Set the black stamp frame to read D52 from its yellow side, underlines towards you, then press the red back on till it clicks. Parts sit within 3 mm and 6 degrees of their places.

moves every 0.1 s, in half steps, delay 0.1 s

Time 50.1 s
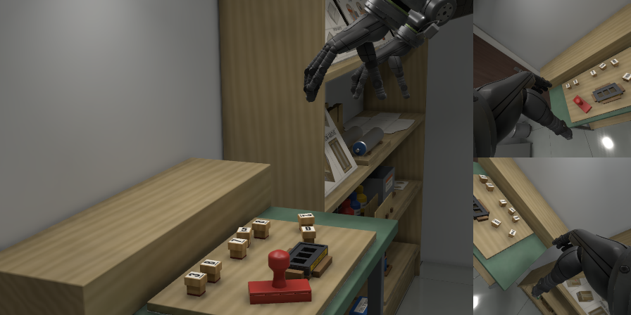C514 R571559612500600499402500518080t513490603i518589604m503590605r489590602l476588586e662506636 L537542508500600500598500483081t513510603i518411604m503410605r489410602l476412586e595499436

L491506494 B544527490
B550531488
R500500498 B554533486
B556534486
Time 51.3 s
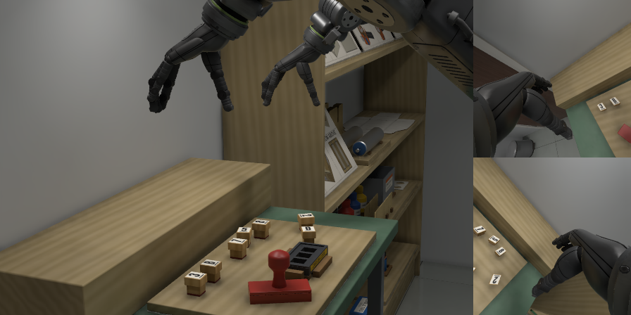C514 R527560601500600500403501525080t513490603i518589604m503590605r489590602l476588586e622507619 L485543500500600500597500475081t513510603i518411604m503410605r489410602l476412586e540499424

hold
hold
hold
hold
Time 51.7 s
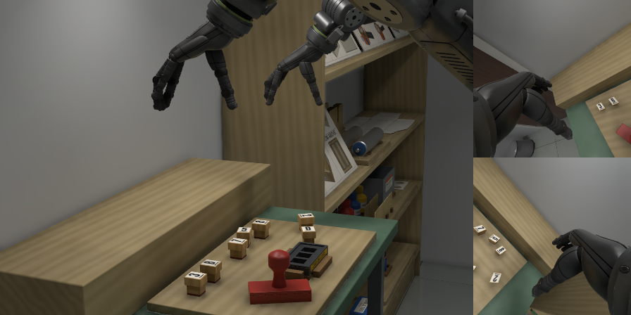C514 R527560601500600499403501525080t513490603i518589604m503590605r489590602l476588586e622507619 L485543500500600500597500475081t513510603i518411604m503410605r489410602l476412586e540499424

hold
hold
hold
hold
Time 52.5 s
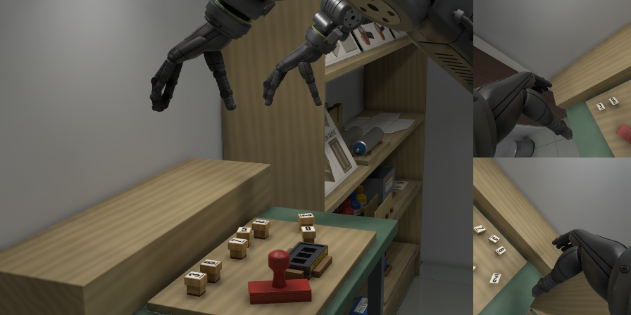C514 R528560601500600499403500525080t513490603i518589604m503590605r489588602l476588586e622507619 L486543500500600500597500475081t513510603i518411604m503410605r489410602l476412586e540499424

Ri502500500m502500500r501447475l505457499
Rr502456458l506448476
Rr501478462l504466460
Rr500497480
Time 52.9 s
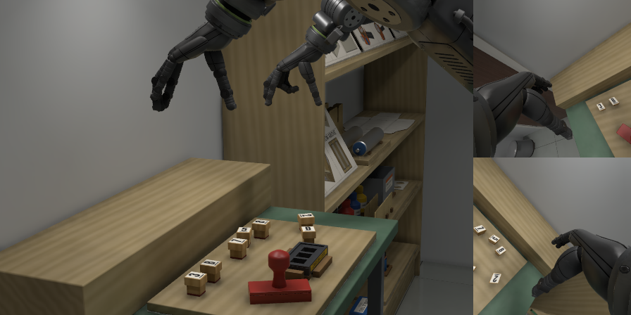C514 R528560601500600499403500525080t513490603i520589604m505590605r491534565l482532566e622507619 L486543500500600500597500475081t513510603i518411604m503410605r489410602l476412586e540499424

Rr500500492l500501485
Rr501500496l500500496
R502498499r501500498l500500498
R506498509498504501500r500500498
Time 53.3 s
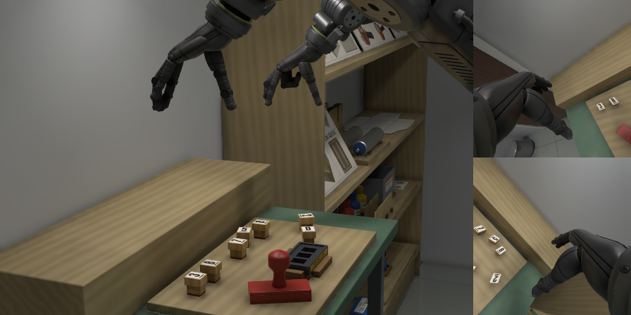C514 R528560601500600500403500525080t513489603i520589604m505590605r492534557l482533551e622507619 L486543500500600500597500475081t513510603i518411604m503410605r489410602l476412586e540499424

R513500525497510503500r500500499
R521502548495516505500e530524513
R530506566493522506500e543536515
R538516581489528507500e555552520
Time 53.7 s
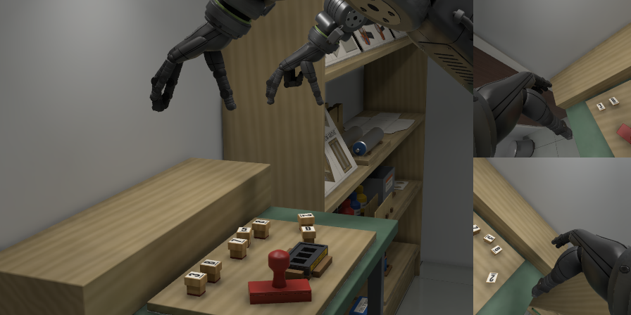C514 R530560607498600497405499532080t513489603i520589604m505590605r492534556l482533550e627510621 L486543500500600500597500475081t513510603i518411604m503410605r489410602l476412586e540499424

R544530586486532508500e556572524
R542546580479532508500e553590527
R534564565475530507500e540606526
R520582542472526503500e519618526
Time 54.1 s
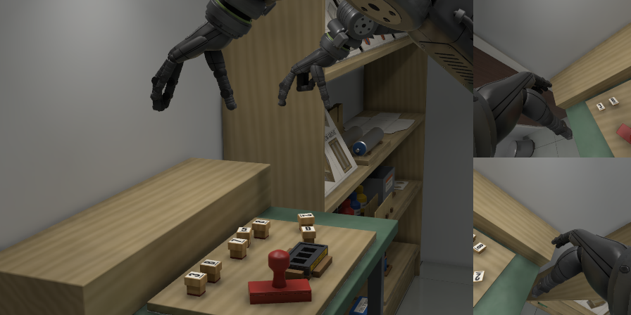C514 R536567621492599487412499548080t513489603i520589604m505590605r492534556l482533550e636524625 L486543500500600500597500475081t513510603i518411604m503410605r489410602l476412586e540499424

R497596511471518501500e495634526
R472602474471508500500e466638521
R446598436475498498500e432642516
R424586402481488497500e405620509
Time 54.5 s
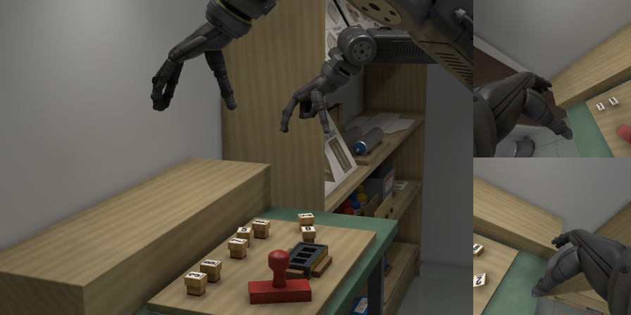C514 R533583619490595471416508554080t513489603i520589604m505590605r492534556l482533550e633546629 L486543500500600500597500475081t513510603i518411604m503410605r489410602l476412586e540499424

R408566374489478497500e378594500
R401544355499470496500e361560492
R403524346510466497500e350532482
R410506350520466499500e353504475
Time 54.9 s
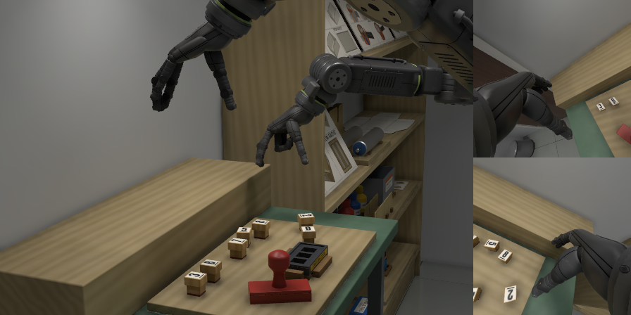C514 R520592601496594466411512543080t513489603i520589604m505590605r492534556l482533550e618557629 L486543500500600500597500475081t513510603i518411604m503410605r489410602l476412586e540499424

R421494360527466501500e359478469
R434484377532470502500e372464464
R447480396534472503500e388452462
R459478418534478503500e410448464
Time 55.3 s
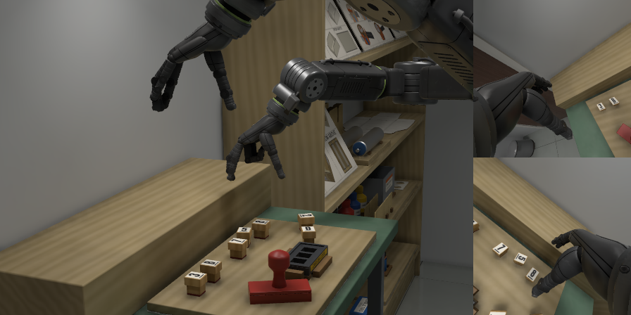C514 R506591577502598482404507526080t513489603i520589604m505590605r492534556l482533550e590554623 L486543500500600500597500475081t513510603i518411604m503410605r489410602l476412586e540499424

R469480438532482504500e430448469
R478482458526488505500e450458474
R486486473518492504500e466470482
hold
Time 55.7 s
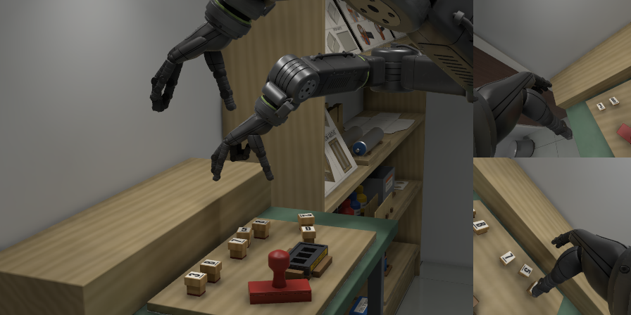C514 R501588569500600498402501518080t513489603i520589604m505590605r492534556l482533550e580547618 L486543500500600500597500475081t513510603i518411604m503410605r489410602l476412586e540499424

R498496494504498501500
hold
hold
hold
hold
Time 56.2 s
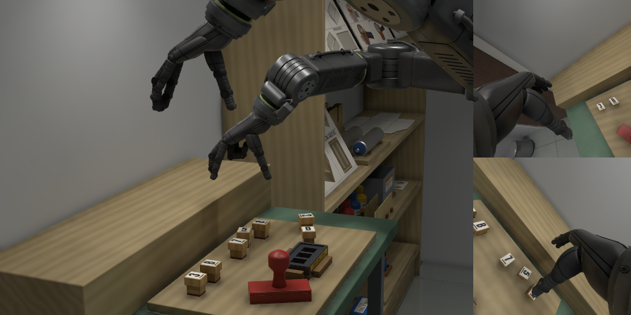C514 R501588569500600500401500517080t513489603i520589604m505590605r492534556l482533550e579546617 L486543500500600500597500475081t513510603i518411604m503410605r489410602l476412586e540499424

R504498499
hold
hold
R504498499
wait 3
R501510498t500504501i500494501m500496500e496498499
R501526498t500509501i500488501m500491500e498494499 Le497500505
R502548499t500511501i500486501m500488500e498500499
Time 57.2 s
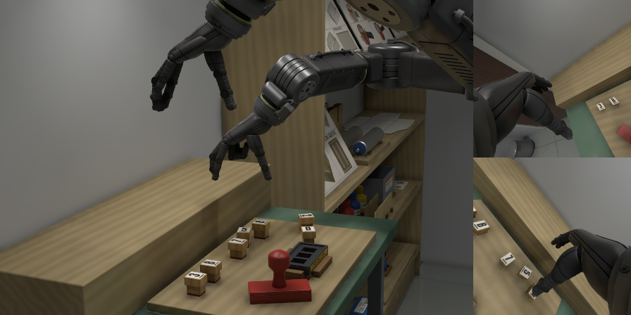C514 R501590569500600500401500517077t513494604i520582605m505585605r492534556l482533550e579545617 L486543500500600500597500475081t513510603i518411604m503410605r489410602l476412586e540499424

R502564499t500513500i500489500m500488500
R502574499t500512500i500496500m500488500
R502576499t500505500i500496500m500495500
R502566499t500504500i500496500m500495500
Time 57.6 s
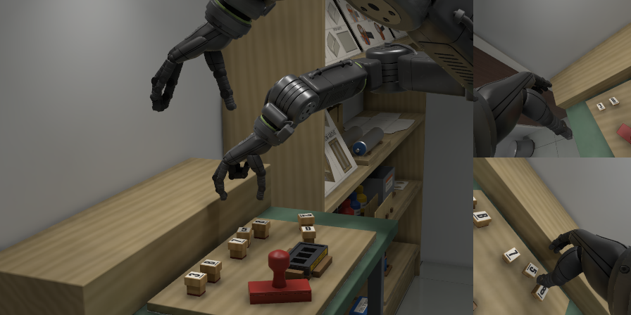C514 R501601569500600500401500517051t513508605i520572606m505571605r492534556l482533550e579549617 L486543500500600500597500475081t513510603i518411604m503410605r489410602l476412586e540499424

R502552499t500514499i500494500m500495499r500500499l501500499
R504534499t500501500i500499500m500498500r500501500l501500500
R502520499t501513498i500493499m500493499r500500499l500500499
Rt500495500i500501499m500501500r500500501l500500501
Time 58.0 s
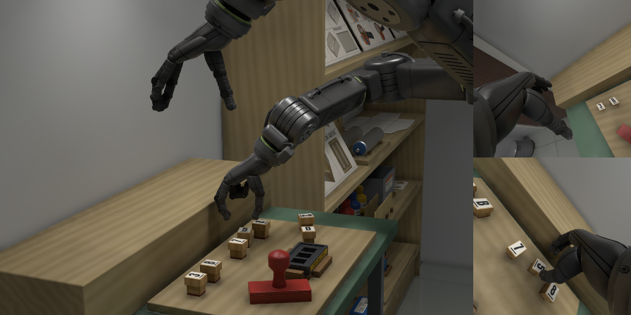C514 R501608569500600500402500517039t513515604i520567605m505567605r492534555l482533550e579552617 L486543500500600500597500475081t513510603i518411604m503410605r489410602l476412586e540499424

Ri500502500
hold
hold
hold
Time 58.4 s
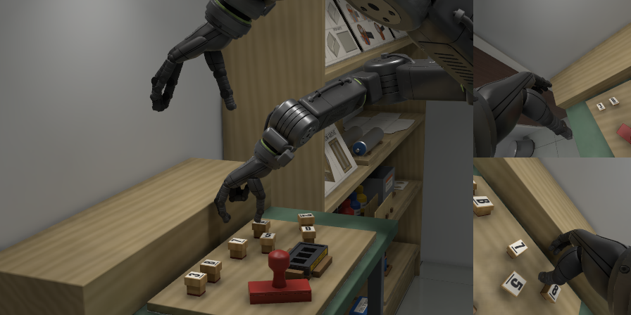C514 R501609569500600500401500517046t513510604i520569605m505569605r492534556l482533551e579553617 L486543500500600500597500475081t513510603i518411604m503410605r489410602l476412586e540499424

Rr500500499
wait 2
R512498491500502500500
R526500481500504500500
R543500468501508502500
R554502461501512502500
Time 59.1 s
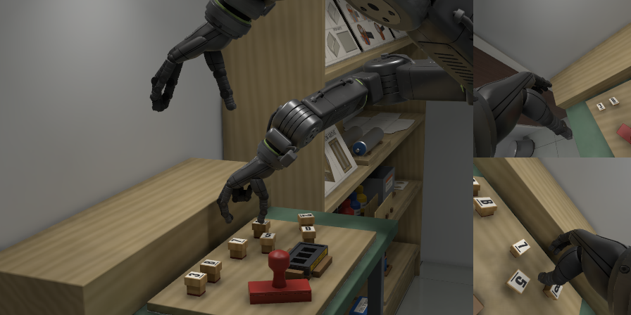C514 R504609566500600500402500519046t513510604i520569605m505569605r492534555l482533551e579553617 L486543500500600500597500475081t513510603i518411604m503410605r489410602l476412586e540499424

R554502461500512500500e495500497
R546504465500510500500e490492494
R531504477e490488494
R517504487500504500500e490486494
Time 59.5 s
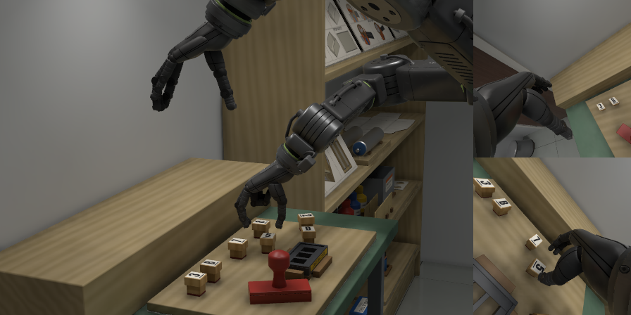C514 R511609561499600500403499525046t513510604i520569605m505569605r492534555l482533551e578553616 L486543500500600500597500475081t513510603i518411604m503410605r489410602l476412586e540499424

R509502494
hold
hold
hold
hold
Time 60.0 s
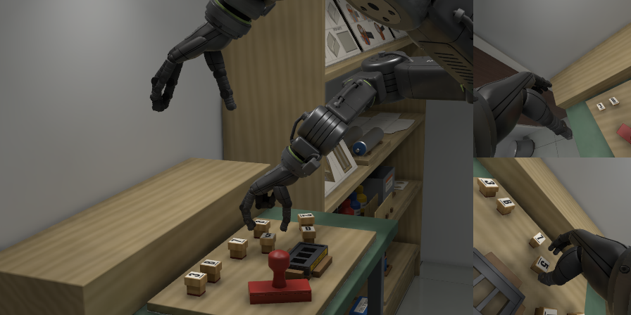C514 R512610560499600500403499526046t513510604i520569605m505569605r492534555l482533551e578551616 L486543500500600500597500475081t513510603i518411604m503410605r489410602l476412586e540499424

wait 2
R500514500t500505500i500495500m500496500
R500526500499500498500
R501532502t500505500i500495500m500496500
R502528501t500504500i500495500m500496500
R502518499t500504500i500495500m500496500
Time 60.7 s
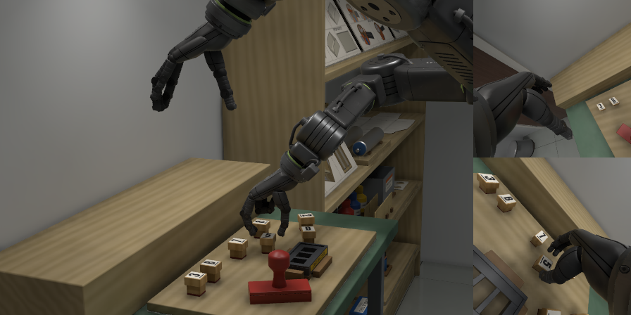C514 R512614560500600500403500526036t513515604i520563605m505564605r492534555l482533551e578554616 L486543500500600500597500475081t513510603i518411604m503410605r489410602l476412586e540499424

Rt500504500i500495500m500496500
Rt500504500i500495500m500496500
Rt500504500i500495500m500496500
Rt500504500i500494500m500496500
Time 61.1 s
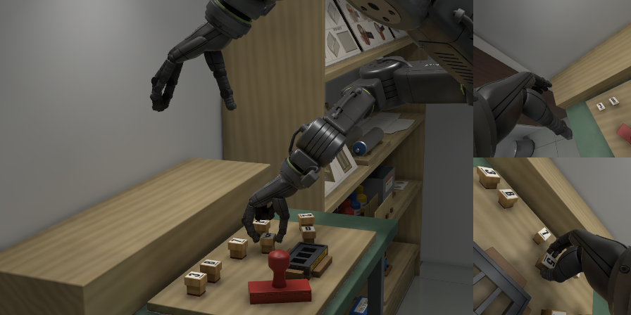C514 R512615560500600500403500526026t513520604i520557605m505559605r492534555l482533551e577554615 L486543500500600500597500475081t513510603i518411604m503410605r489410602l476412586e540499424

Rt500504500i500494500m500496501
Rt500499500i500500499m500496501
R502496499500498500500m500495500
R502484499500496500500t500507499i499495499m500498499l500500499
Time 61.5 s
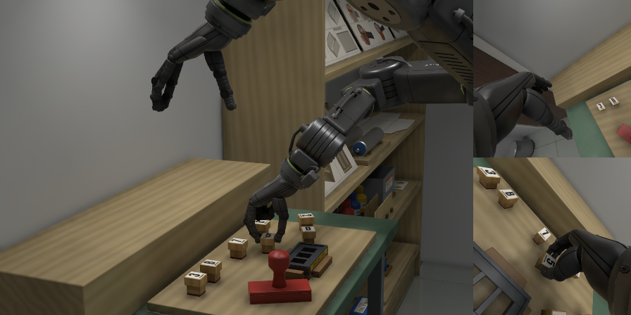C514 R512615560500600500403500526023t513519605i520555605m505555606r492534555l482533551e577554615 L486543500500600500597500475081t513510603i518411604m503410605r489410602l476412586e540499424

R504468499500490500500t501515497i499491499m500497498r500500498l500500498
R510456491500470500500t501521494i499489498m500494497
R516450481501448502500t502520494i499489497m500492497r500500497l501500498e526466520
R525458469500424500500t502520494i498488496m500491496l501500498e530466521
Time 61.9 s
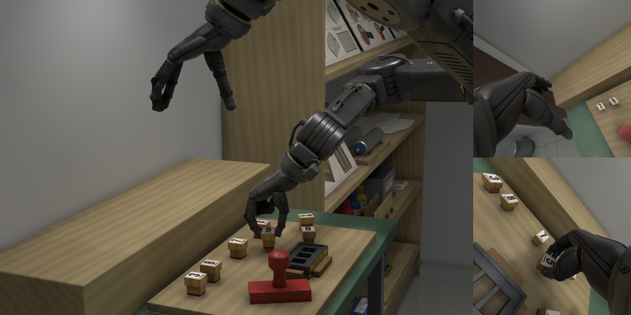C514 R512612560500600500402500520020t512521605i520554606m505555605r492534554l482533549e579552616 L486543500500600500597500475081t513510603i518411604m503410605r489410602l476412586e540499424

R531468461500410500500t503519494m499491496r500500498e533468522
R536480455500400500500r500500498l500500498e527474517
R537488453498398501500r500500498l500500498
R537494453498396501500
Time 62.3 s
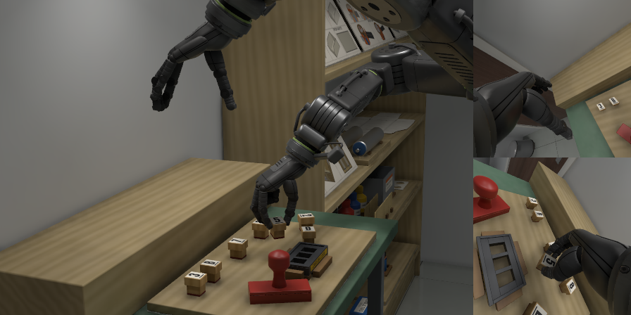C514 R517606553500600501405501467020t512522605i520553606m505555605r492534551l482533546e584546620 L486543500500600500597500475081t513510603i518411604m503410605r489410602l476412586e540499424

R537496453498398501500i498488496m500492497r500500498l500501498
R537500453498406501500
R535502453498416501500
R528510459498436501500r500501499l500501499
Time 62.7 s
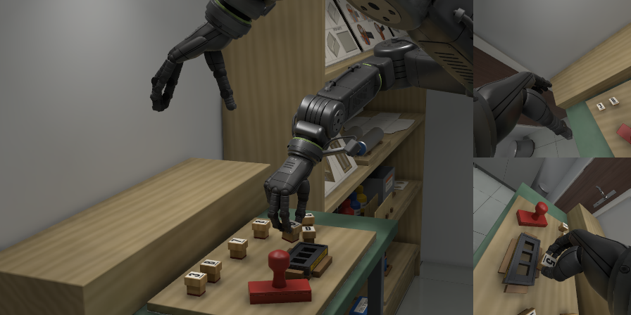C514 R523606546500600501437500422020t512522604i520553606m505555605r492534549l482534544e583545620 L486543500500600500597500475081t513510603i518411604m503410605r489410602l476412586e540499424

R523516469498456501500
R514518482500476500500
R510514489
Ri498487496r499501499l500501499
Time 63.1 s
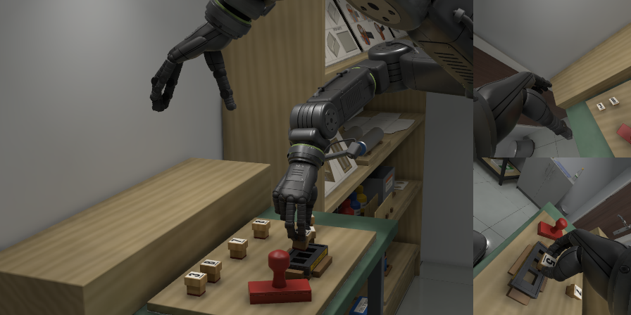C514 R526608541500600500458500409020t512522604i520553606m505555605r492534548l482535544e581547618 L486543500500600500597500475081t513510603i518411604m503410605r489410602l476412586e540499424

hold
R502500499
hold
hold
hold
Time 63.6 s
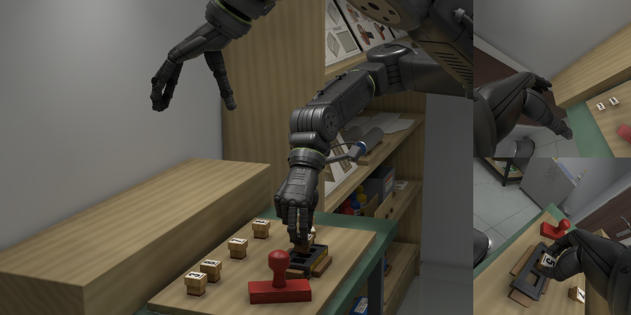C514 R527609541500600500459500409020t512521604i520553606m505554605r491535547l482536543e581547618 L486543500500600500597500475081t513510603i518411604m503410605r489410602l476412586e540499424

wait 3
R502498499497502497500
R502498499496504493500
R500498500493506489500
R500498500490508486500
R500500500490508486500
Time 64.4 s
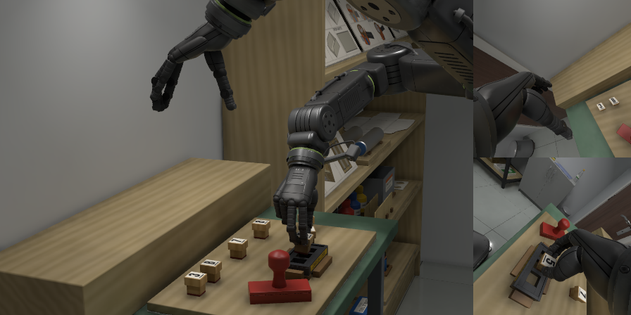C514 R527609541504600498457499410020t512521604i520553606m505554605r491535547l482536543e581548618 L486543500500600500597500475081t513510603i518411604m503410605r489410602l476412586e540499424

R500500500490506486500
R500500500494504491500t504519494i498487495m499493497r500501500
R502498499497502495500
R502498499
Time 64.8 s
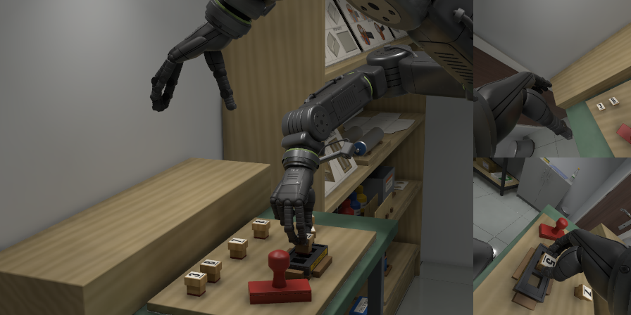C514 R527609541511599492454498411020t513521605i520553606m505554605r491536547l482536543e581549618 L486543500500600500597500475081t513510603i518411604m503410605r489410602l476412586e540499424

R502498499499502498500
hold
hold
hold
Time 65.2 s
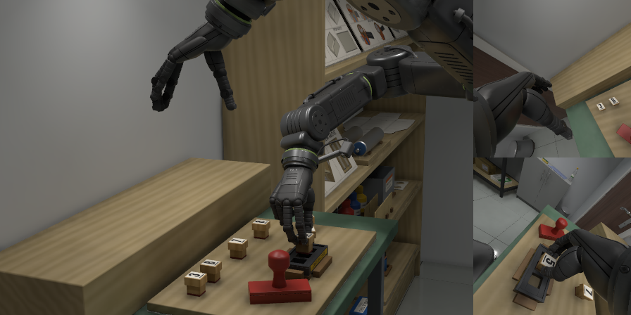C514 R527609541512599492453498412020t513521604i520553606m505554605r491536547l482536543e581549618 L486543500500600500597500475081t513510603i518411604m503410605r489410602l476412586e540499424

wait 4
R502500499501496502500
R502502499501492502500t502519494m500494498
R502504499502492501500e493498496
R501508498
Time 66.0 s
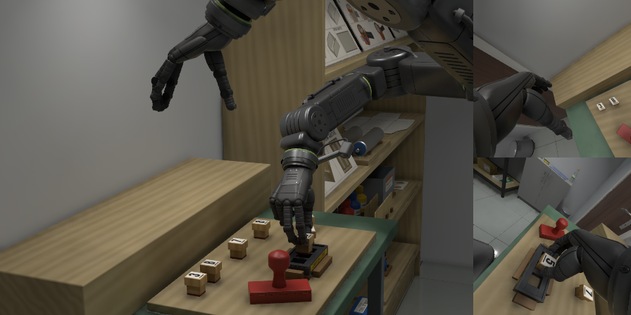C514 R527609541511599492456498410020t513521604i520553606m505554605r491536547l482536543e580549618 L486543500500600500597500475081t513510603i518411604m503410605r489410602l476412586e540499424

R501512498
R501516498
R502518499
R502520499
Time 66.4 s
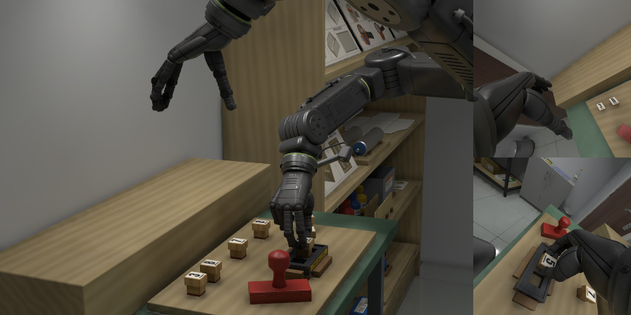C514 R527612541511599493456499410020t513521604i520553606m505554605r491536547l482536543e580550617 L486543500500600500597500475081t513510603i518411604m503410605r489410602l476412586e540499424

R502516499
R502512499
hold
hold
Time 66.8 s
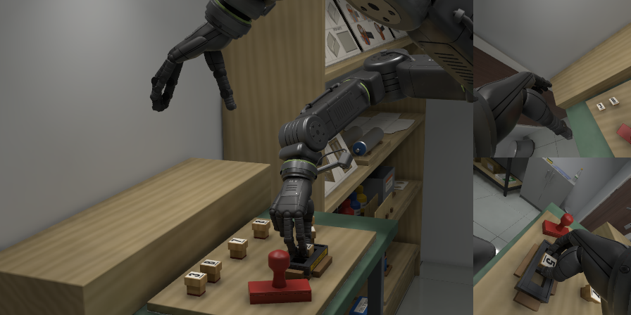C514 R527614541511599493456499410020t513521604i520553606m505554605r491536547l482536543e579551617 L486543500500600500597500475081t513510603i518411604m503410605r489410602l476412586e540499424

hold
R502500499
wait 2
R502498499t501510498i499493498m500497499
R502496499t499500500i500499500m500499500
R502494499t500499500i500501500m500501500
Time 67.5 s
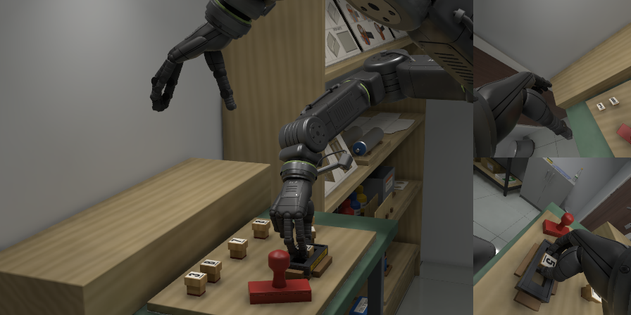C514 R527614541511599493456499410021t512520605i520553606m505555605r491536547l482536543e579551617 L486543500500600500597500475081t513510603i518411604m503410605r489410602l476412586e540499424

R502490499t500499500i500502500m500502500
R503478503t501499500i500502500m500503500
R505470511501506502500t500498500i500503500m500503500
R508470539501518502500t500493500i500510500m500508500r500498502l500498502
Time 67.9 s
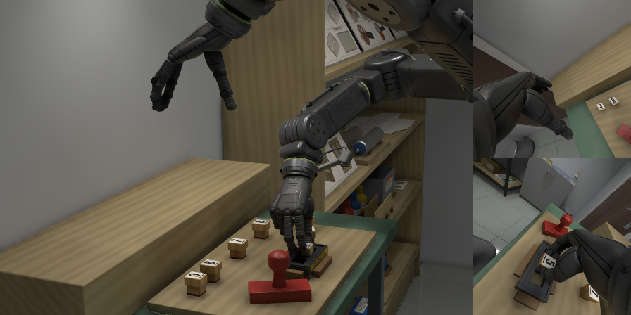C514 R527611542511599493456499410026t513518605i520556606m505558605r491536547l482536543e580550618 L486543500500600500597500475081t513510603i518411604m503410605r489410602l476412586e540499424

R511480572501536504500t500488500i500514500m500513500r500498503l500499502e566480536
R515490604504560507500t500491500i500512499r500499505l500499503
R519496623508580508500r500500504
R521498633510592508500r500500502l501498503
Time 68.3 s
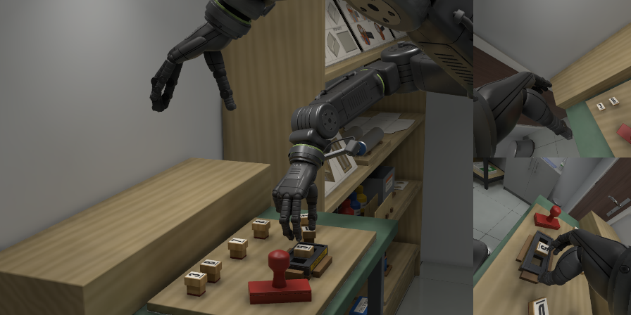C514 R528609556506600493433499426049t512508605i520570605m505570605r491534552l481534546e594547625 L486543500500600500597500475081t513510603i518411604m503410605r489410602l476412586e540499424

R519498634510596506500r500500502l501498503
R517498624510588506500l501499503
R514498612509574504500r500500502
R512500590509556502500r500500502
